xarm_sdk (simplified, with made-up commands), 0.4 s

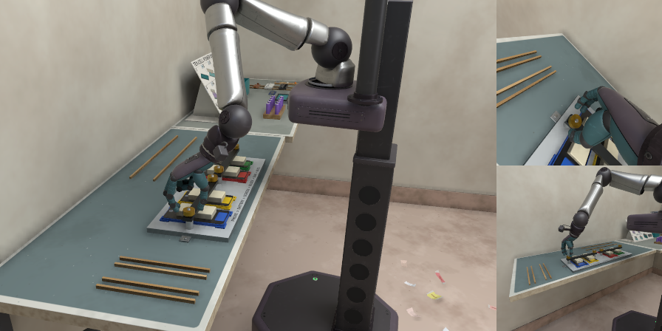R 303 460 80, 0 0 -100, 94 34 0, 42, tips 15 18 124, 23 75 126, 6 75 125, -10 40 64, -21 39 59. Base. Camera -136 1280 573, 30 -87 -39, -94 -33 1
arm.set_servo_cartesian([303.3, 460.0, 79.5, -179.9, -0.3, 109.8])
arm.set_gripper_position(368)
arm.move_thumb(14.7, 18.5, 124.1)
arm.move_index(23.2, 75.2, 125.7)
arm.move_middle(6.0, 75.0, 125.3)
arm.move_ring(-9.6, 39.5, 64.1)
arm.move_little(-21.4, 39.1, 59.1)
base.move(0.0, 0.0, 0.0)

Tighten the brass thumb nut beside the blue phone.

arm.set_servo_cartesian([303.1, 459.2, 97.1, -179.8, -0.2, 109.7])
arm.set_gripper_position(373)
arm.move_thumb(14.3, 17.8, 124.8)
arm.move_index(23.2, 75.4, 125.7)
arm.move_middle(6.0, 74.9, 125.4)
arm.move_ring(-10.1, 39.9, 65.6)
arm.move_little(-20.9, 38.9, 59.5)
base.move(0.0, -0.1, 0.0)
